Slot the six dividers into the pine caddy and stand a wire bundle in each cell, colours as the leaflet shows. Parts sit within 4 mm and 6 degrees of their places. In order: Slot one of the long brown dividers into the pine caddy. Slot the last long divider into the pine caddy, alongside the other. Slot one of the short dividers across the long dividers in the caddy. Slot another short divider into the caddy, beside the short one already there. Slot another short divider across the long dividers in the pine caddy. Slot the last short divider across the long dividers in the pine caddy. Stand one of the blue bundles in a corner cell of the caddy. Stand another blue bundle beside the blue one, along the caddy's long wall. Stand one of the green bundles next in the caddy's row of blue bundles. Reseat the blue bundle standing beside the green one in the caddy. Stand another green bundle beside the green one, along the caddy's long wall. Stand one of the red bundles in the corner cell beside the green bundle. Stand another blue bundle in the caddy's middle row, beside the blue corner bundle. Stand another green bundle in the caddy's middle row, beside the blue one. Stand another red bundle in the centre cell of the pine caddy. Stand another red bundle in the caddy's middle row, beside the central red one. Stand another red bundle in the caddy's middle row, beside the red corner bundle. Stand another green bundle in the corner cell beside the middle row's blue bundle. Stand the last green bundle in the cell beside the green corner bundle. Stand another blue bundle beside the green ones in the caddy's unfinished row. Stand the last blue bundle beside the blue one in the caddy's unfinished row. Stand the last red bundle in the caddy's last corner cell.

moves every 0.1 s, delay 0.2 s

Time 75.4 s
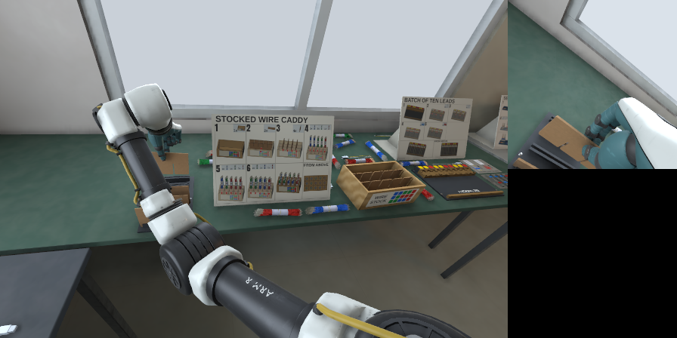C539 R444593381495600501483499599000t515540624i523552625m506552625r491540558l480538554e482594303 E460532

R539455507505500506500
R543460509506500504500
R546463511507501502500
R548468513508501500500
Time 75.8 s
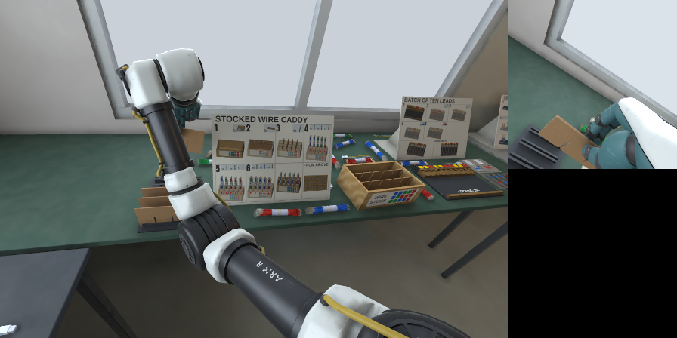C539 R459575385486599507484490598000t515540624i523552625m506552625r491540558l480538554e490591312 E460532

R550472515508500498500
R552477516507500497500
R553480515506500496500
R554484515505501494500
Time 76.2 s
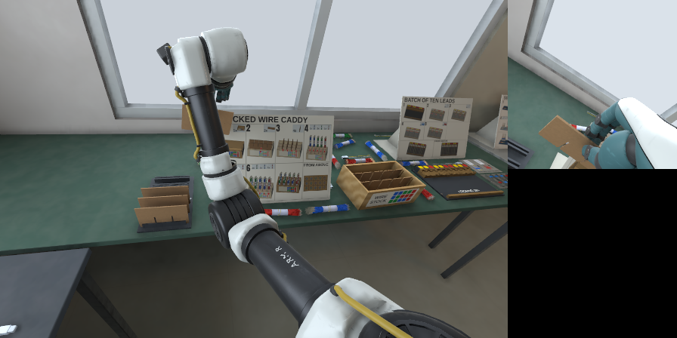C539 R480564391487598518484480597000t515540624i523552625m506552625r491540558l480538554e503589322 E460532

R554486514505502494500
R555489513503503494500
R556490511502503494500
R556492509501505494500
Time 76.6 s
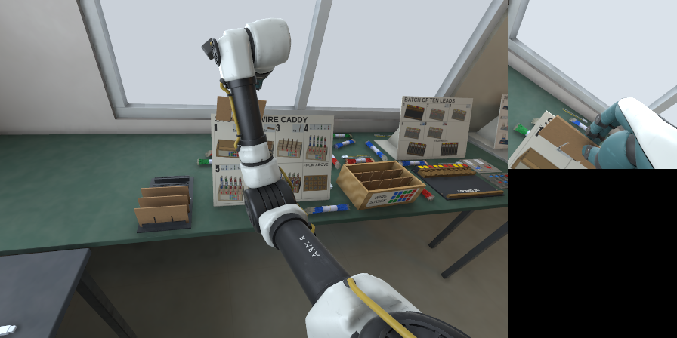C539 R502558398496597524484476596000t515540624i523552625m506552625r491540558l480538554e520587328 E460532

R557494507500507494500
R558496506499508495500
R558497504499510495500
R558499503498512496500
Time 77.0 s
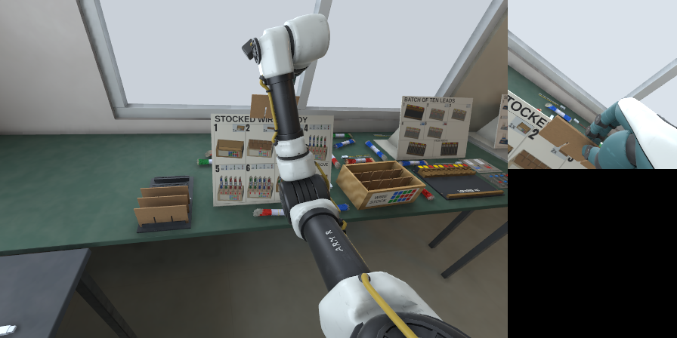C539 R529557402507597523492477597000t515540624i523552625m506552625r491540558l480538554e539584330 E460532

R557501501497514497500
R558504500496516497500
R558505499496517497500
R555507498496519497500
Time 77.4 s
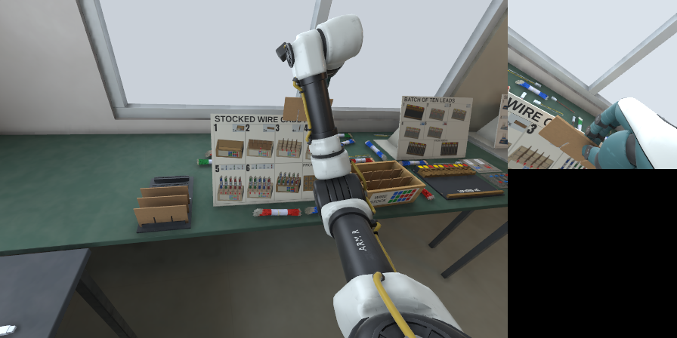C539 R550558403514597518508481598000t515540624i523552625m506552625r491540558l480538554e556581329 E460532

R554509496497520498500
R549511495497520498500
R547512495497520499500
R543514495497520500500
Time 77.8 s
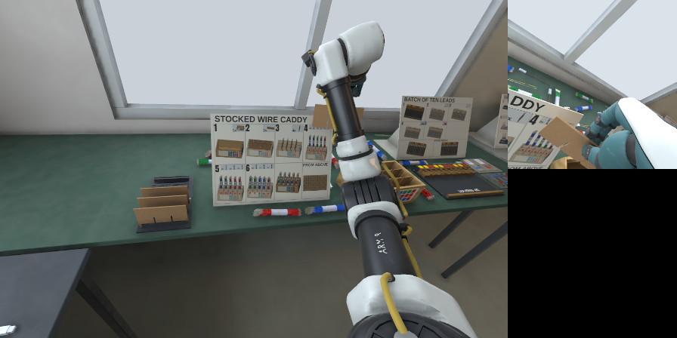C539 R572562402520598508534486593000t515540624i523552625m506552625r491540558l480538554e569578325 E460532

R541516495498520500500
R538518496498521501500
R535519496499521501500
R531522497501520501500
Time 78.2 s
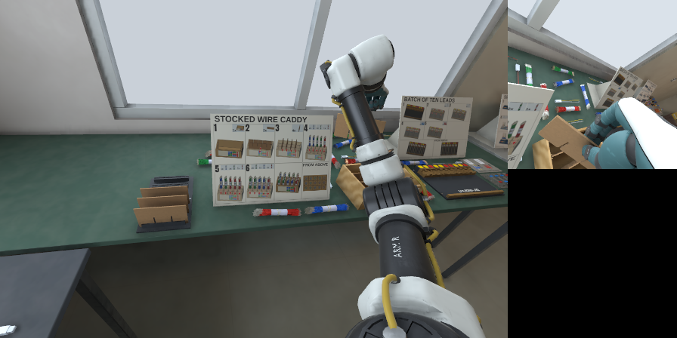C539 R590570400520598498559489580000t515540624i523552625m506552625r491540558l480538554e577577321 E460532

R530524497502520501500
R529525497503520502500
R526527498503520503500
R524529498505520503500
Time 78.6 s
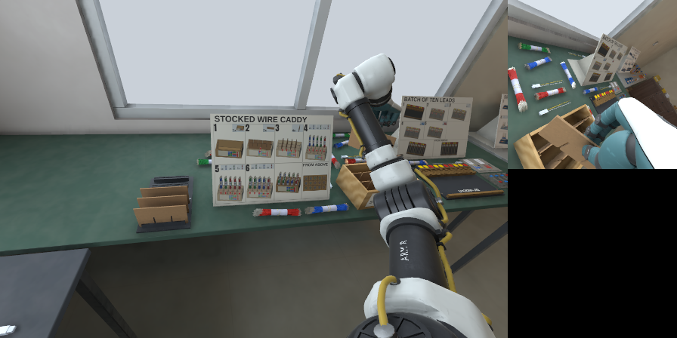C539 R602580400517598494580490559000t515540624i523552625m506552625r491540558l480538554e581576318 E460532

R520530498506519503500
R518527497506517503500
R513524498505514504500
R509519498504511503500
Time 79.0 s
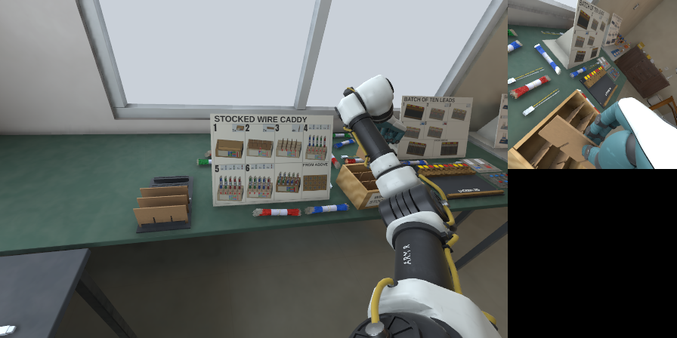C539 R611594400510599498594491533000t515540624i523552625m506552625r491540558l480538554e584577316 E460532

R506515497504509502500
R503507497
hold
hold
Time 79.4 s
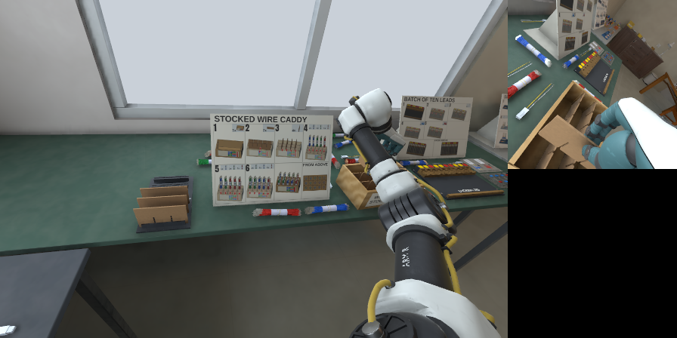C539 R614600400507600502597492522000t515540624i523552625m506552625r491540558l480538554e584579315 E460532

hold
hold
R500499496
R499499495
hold
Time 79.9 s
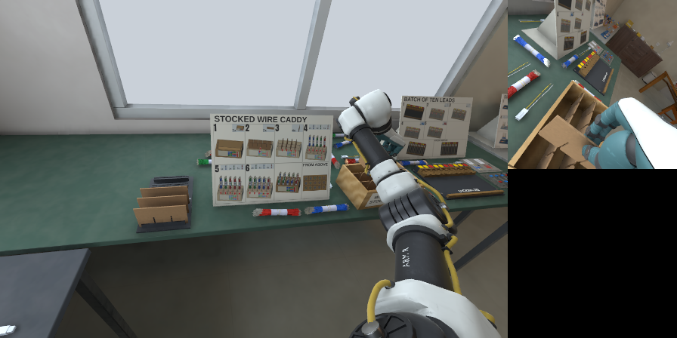C539 R613600400508600502597492523000t515540624i523552625m506552625r491540558l480538554e584579315 E460532

R499498497500500501500
hold
R500498497
hold
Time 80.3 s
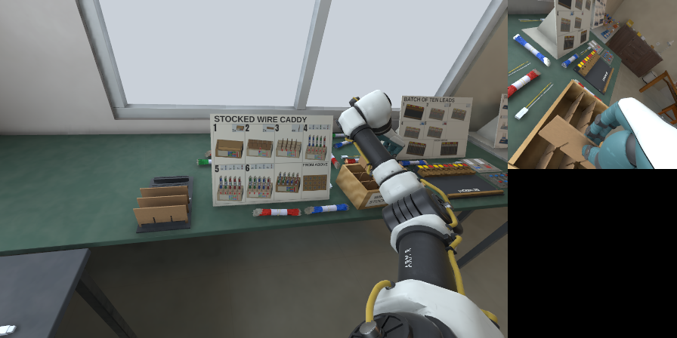C539 R613600400507600502597493523000t515540624i523552625m506552625r491540558l480538554e585578315 E460532

R501499498499499500500
R500502499498498500500
R499504500497498501500
R500504500498498501500
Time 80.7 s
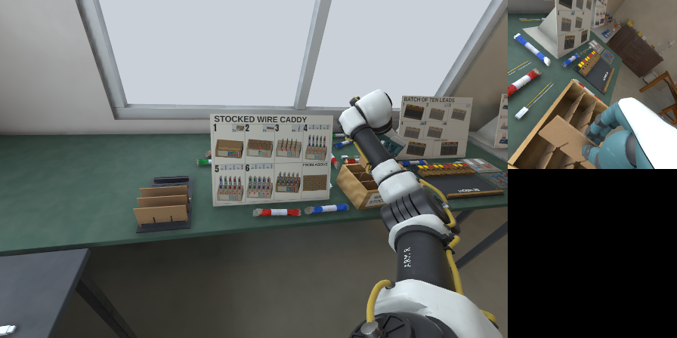C539 R613601400506600500597494524000t515540624i523552625m506552625r491540558l480538554e583579316 E460532

R499504499
R500504497
R500503497
R500503497
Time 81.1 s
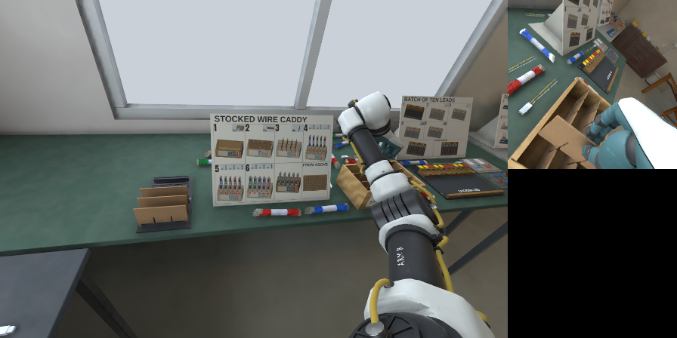C539 R613603401505600498596495526000t515540624i523552625m506552625r491540558l480538554e581581317 E460532

R500504497
R500504497
R500502497500500500500
hold
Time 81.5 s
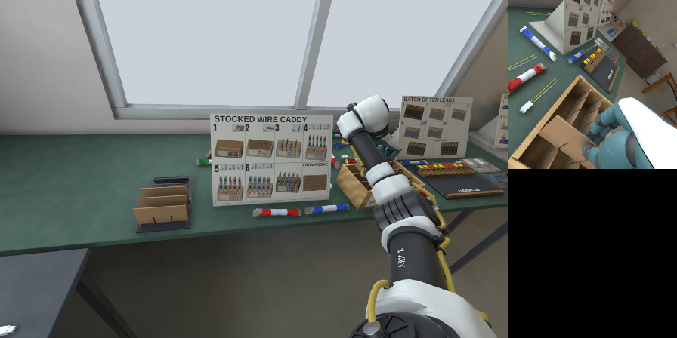C539 R613606401506600498597495526000t515540624i523552625m506552625r491540558l480538554e582581316 E460532

hold
hold
R500505497
R500514497
R500522498
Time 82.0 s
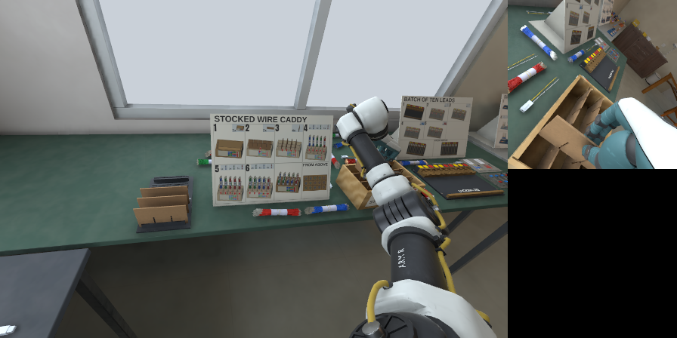C539 R613607401506600498596495526000t515540624i523552625m506552625r491540558l480538554e582581316 E460532

R499526498
R499526497
R499523497
R499517497
